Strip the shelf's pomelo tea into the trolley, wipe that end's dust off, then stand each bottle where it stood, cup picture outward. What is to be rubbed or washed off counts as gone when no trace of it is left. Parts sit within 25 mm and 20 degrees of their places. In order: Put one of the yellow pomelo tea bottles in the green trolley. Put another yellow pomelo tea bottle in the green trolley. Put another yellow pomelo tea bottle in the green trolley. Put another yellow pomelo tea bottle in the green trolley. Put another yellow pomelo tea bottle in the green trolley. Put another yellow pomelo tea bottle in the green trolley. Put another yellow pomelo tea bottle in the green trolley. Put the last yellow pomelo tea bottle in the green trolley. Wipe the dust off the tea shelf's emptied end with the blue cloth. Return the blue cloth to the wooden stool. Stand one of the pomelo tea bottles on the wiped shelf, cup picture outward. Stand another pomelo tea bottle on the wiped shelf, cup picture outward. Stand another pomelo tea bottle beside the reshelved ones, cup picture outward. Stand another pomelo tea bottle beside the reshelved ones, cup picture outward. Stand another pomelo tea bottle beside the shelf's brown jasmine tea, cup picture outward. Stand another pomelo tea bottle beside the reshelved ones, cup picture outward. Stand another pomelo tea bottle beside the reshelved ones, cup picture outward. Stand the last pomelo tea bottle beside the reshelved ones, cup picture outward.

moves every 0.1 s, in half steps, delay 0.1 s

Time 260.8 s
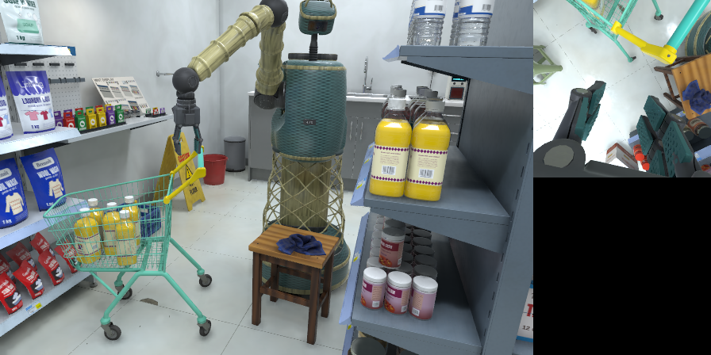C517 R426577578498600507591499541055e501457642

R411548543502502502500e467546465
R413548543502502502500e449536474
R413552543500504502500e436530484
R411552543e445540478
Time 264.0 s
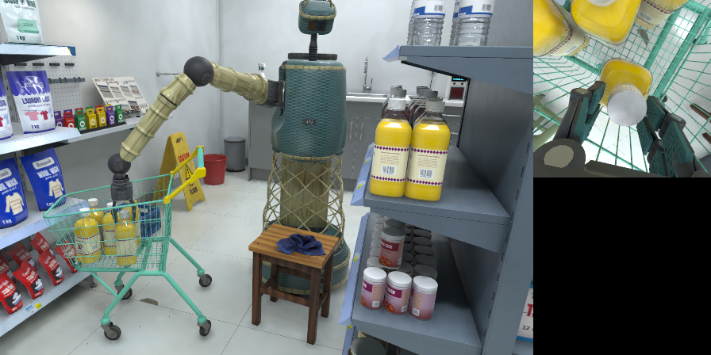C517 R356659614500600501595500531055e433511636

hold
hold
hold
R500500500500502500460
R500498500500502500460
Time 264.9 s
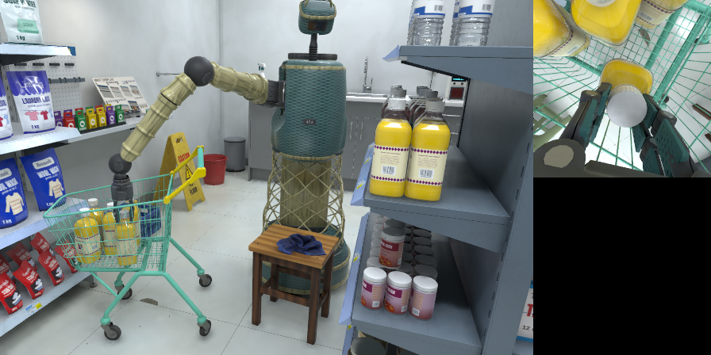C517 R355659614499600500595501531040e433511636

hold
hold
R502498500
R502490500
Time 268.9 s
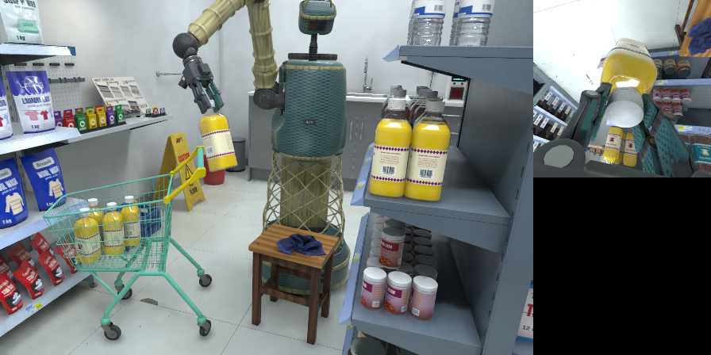C517 R459534567546578457568500573040e485426681

R605464467479486475500e457498517
R605466469479486473500
R603468467481486473500
R605470467483484475500e460516489
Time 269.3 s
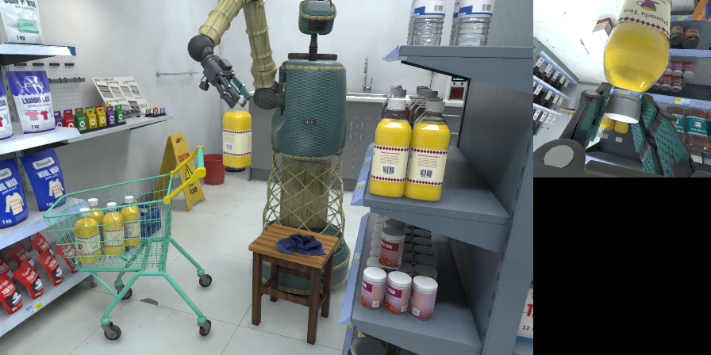C517 R479529560561564453561500579040e479426683

R607472465483484475500
R607474465483486473500
R605476467485486471500
R607478468487486472500e467534457
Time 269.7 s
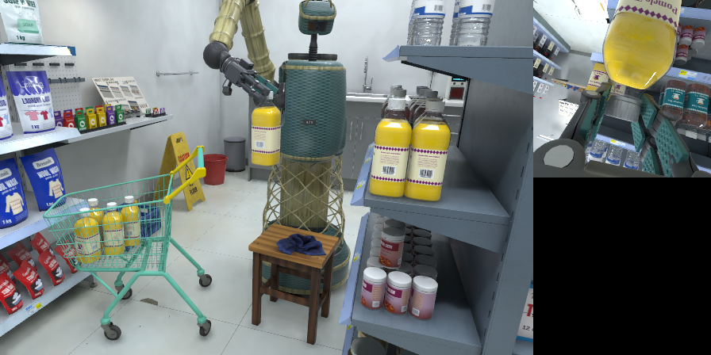C517 R503524553576546454552501585040e473430679

R605478465487486474500e472540451
R603478465485486473500
R605480465487486472500
R605480465489486472500
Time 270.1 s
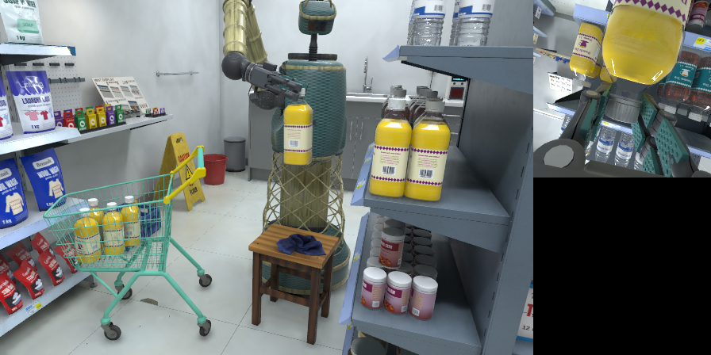C517 R526521545587526459542500591040e469438668

R597484467489488474500
R587488473491492478500e502548444
R571490478495494482500
R557492482496496486500
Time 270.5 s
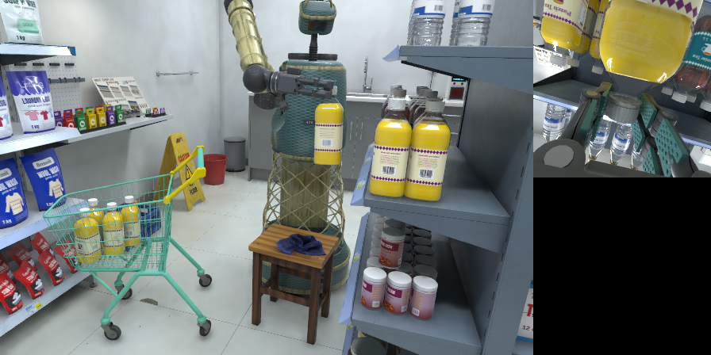C517 R549519537594506467533500594040e471450653

R541494485496500490500
R526494493496500492500
R512492496498500494500
hold
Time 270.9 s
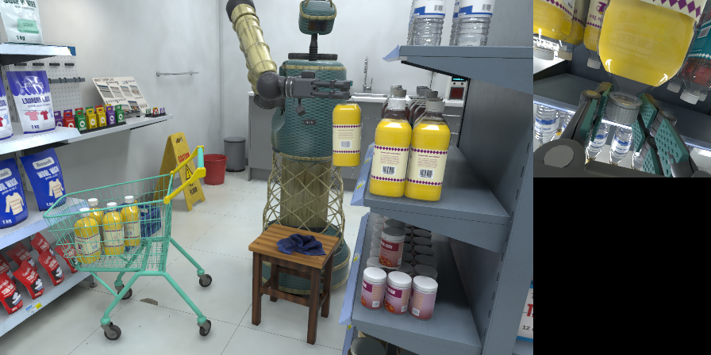C517 R557519534595499468532500595040e473453650

hold
hold
hold
R500494502498500496500
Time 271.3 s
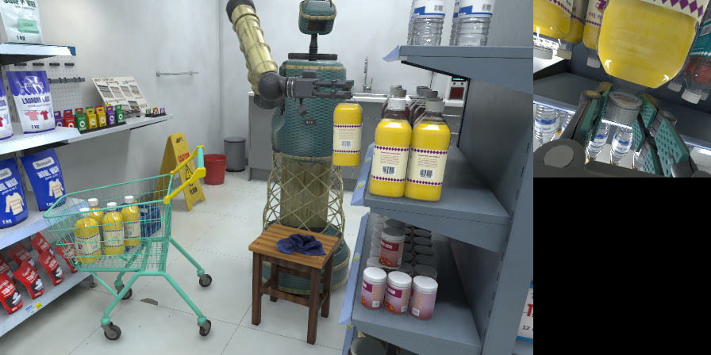C517 R558519534595499467533500595040e473453650

R502494502
R506494500500500498500
R512496496500500500500
R524496493502500502500
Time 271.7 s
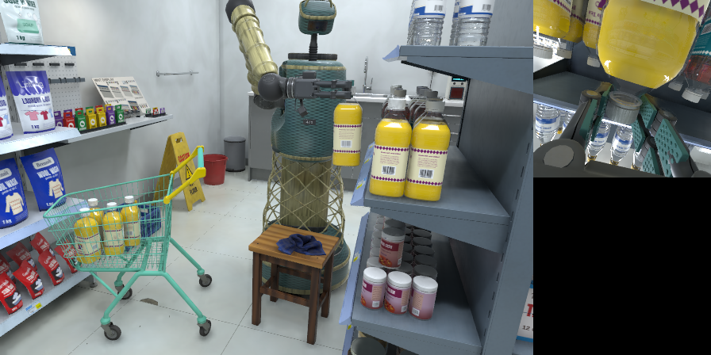C517 R558519534595499468532499595040e474454649

R536498487504500504500
R549498484
R561498480500502500500
R571498476502502500500
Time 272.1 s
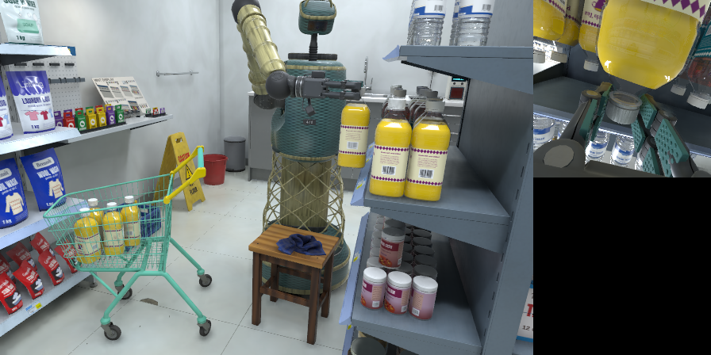C517 R567519530595502468532499595040e482455646

R581496475502500500500e551520476
R587496475e551524474
R585498473e553526474
R585496473e557526476
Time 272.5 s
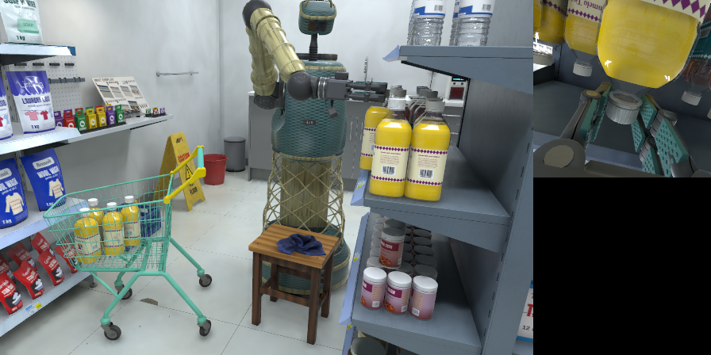C517 R585520524595503468532498595040e494460640

R585496475e559528478
R583494475e555528480
R575494476
R563496480
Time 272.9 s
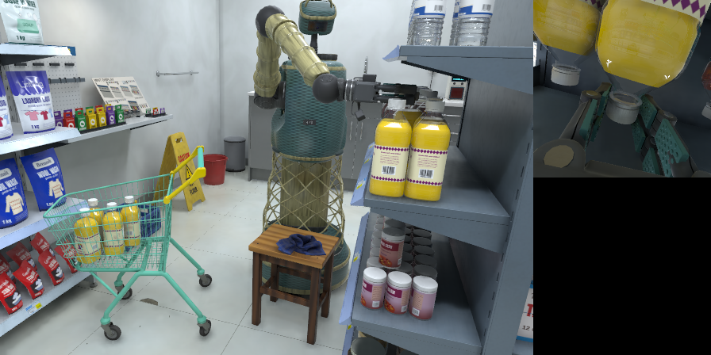C517 R601520519595503468532498595040e503465637

R550496486
R538500489
R526504493
R514506494
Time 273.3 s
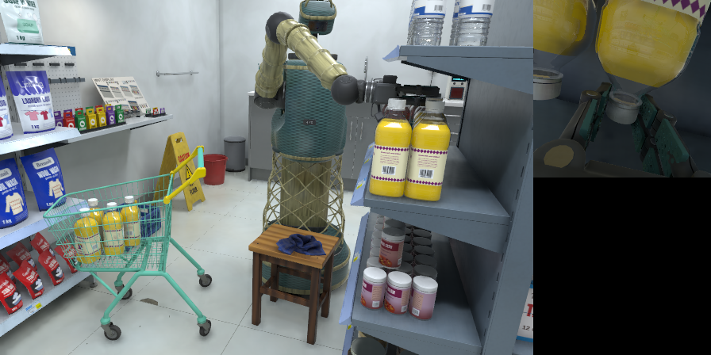C517 R613521515595503468532498595040e512470634

R506504500
R502504502
hold
hold
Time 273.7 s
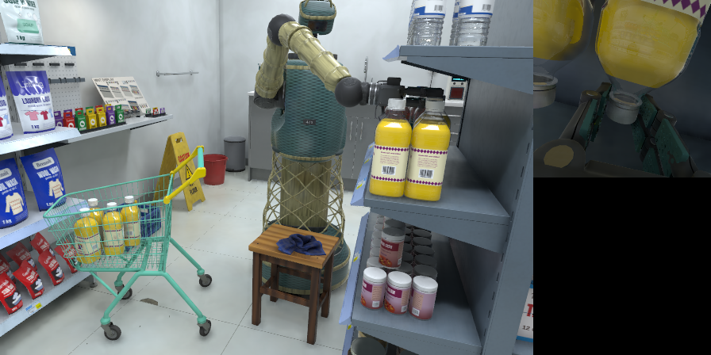C517 R614522514594502467533498594040e514471633

R504508500502500500515
hold
hold
R500498502
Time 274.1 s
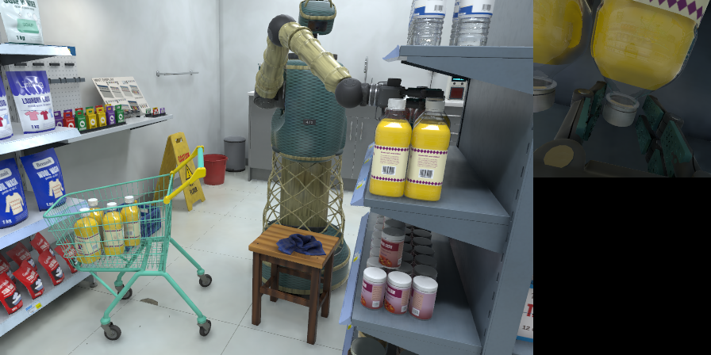C517 R615523514594502467533497594055e514472632

hold
hold
R494500502
R484498505498500502500
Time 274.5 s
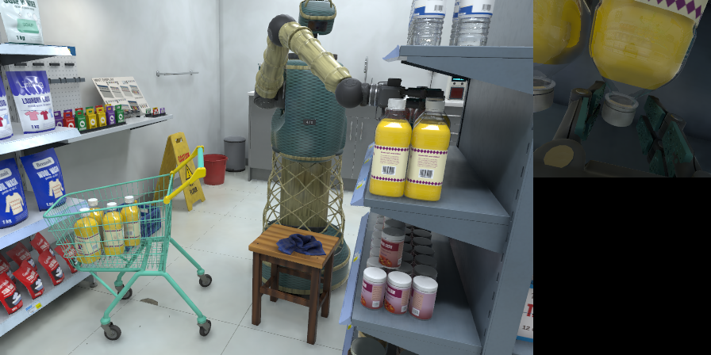C517 R615523514594502467533497594055e514471633

R466494513
R443490520
R419490527498500500500e437464520
R405492533e425464524
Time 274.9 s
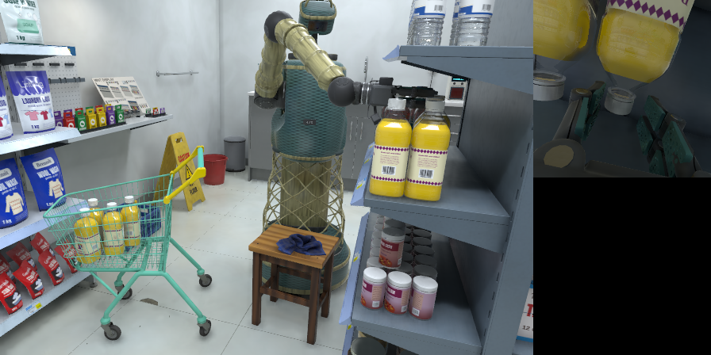C517 R607522517594503467533498594055e509467635

R397496535e425464528
R397496537498498502500e429466530
R397498539e431468530
R397504539500496504500e435472530
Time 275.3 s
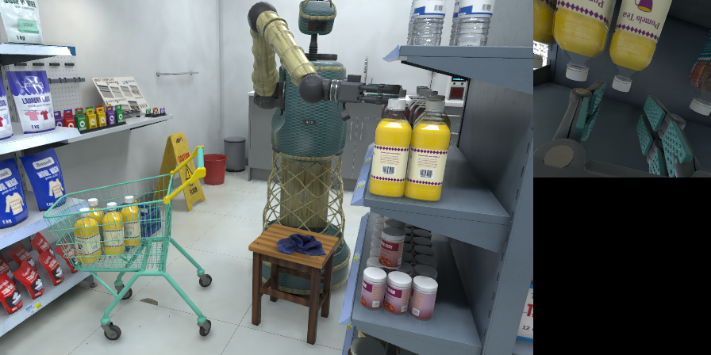C517 R583521525594502467533500594055e489458642

R399514541502494508500
R405528543504492512500
R408538545506490514500
R410544547505488518500
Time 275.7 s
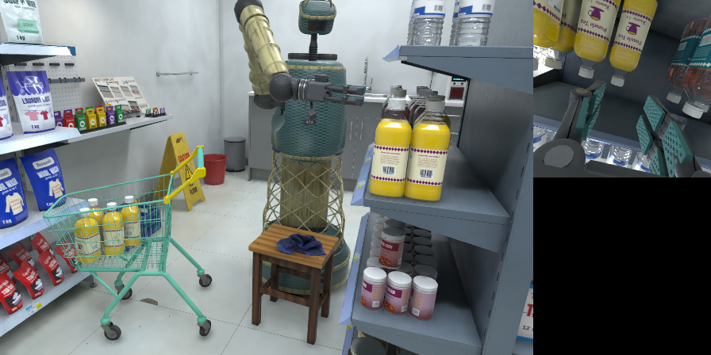C517 R564524533595507469531501595055e480453648

R410546547505486520500e471486521
R412546549505486518500
R410548549505488518500
R410548547503488520500
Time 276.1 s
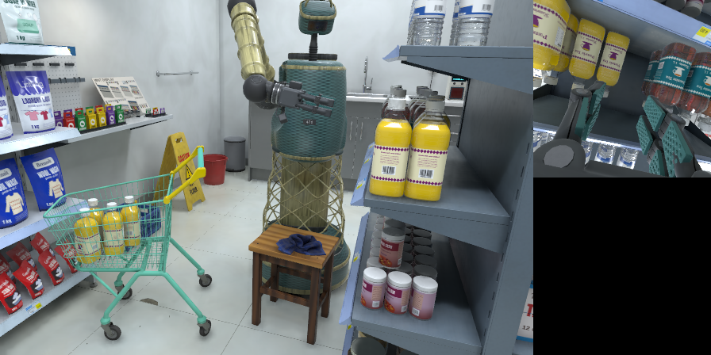C517 R541535545595522479522500598055e472450653

R412546549503486520500
R410548549503486520500e484494511
R408548547503488520500e482496511
R410548547503488520500e484496509
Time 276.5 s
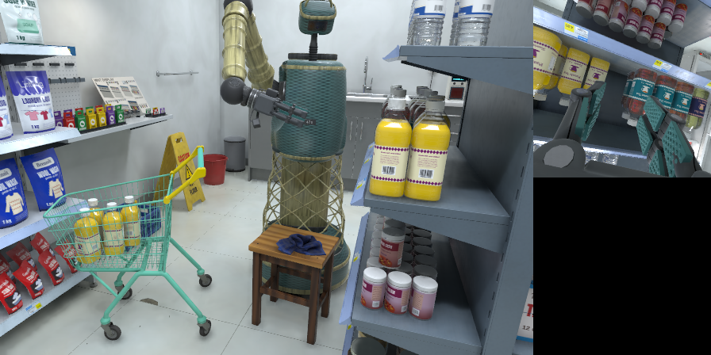C517 R524544554593534487514501599055e469448656

R412546549503488520500e488498508
R412546549501488520500e490498508
R410548549501488520500e490500506
R408548549501486520500e490502504
